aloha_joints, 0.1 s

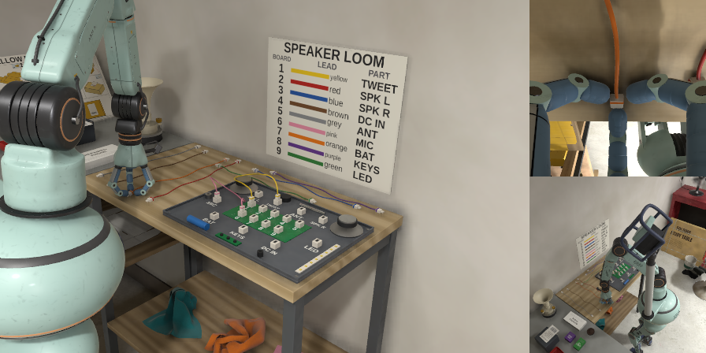R joints -33 38 125 -2 15 155, 293 217 2, -7 1 -100, -49 -87 3, 19, tips 0 -17 133, 15 9 133, -16 9 132. Torso joints 306. Base. Camera -412 -900 603, 69 61 -39, 67 -74 2
[-0.576, 0.666, 2.185, -0.034, 0.267, 2.697, 0.13, 0.000, -0.017, 0.133, 0.015, 0.009, 0.133, -0.016, 0.009, 0.132, 0.306, 0.000, 0.000, 0.000]

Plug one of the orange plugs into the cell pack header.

[-0.575, 0.672, 2.182, -0.037, 0.263, 2.699, 0.08, 0.000, -0.013, 0.133, 0.011, 0.006, 0.133, -0.012, 0.007, 0.133, 0.306, 0.000, 0.000, 0.000]
